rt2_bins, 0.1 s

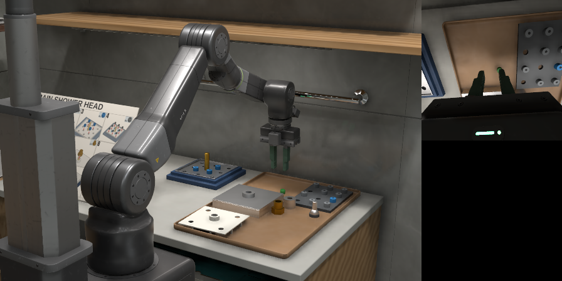R 751 -34 87, 7 0 -100, 2 -100 0, 28. Base. Camera -892 -849 677, 81 52 -27, 55 -84 1

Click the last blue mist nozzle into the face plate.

0 127 110 127 128 128 128 190 128 128 128
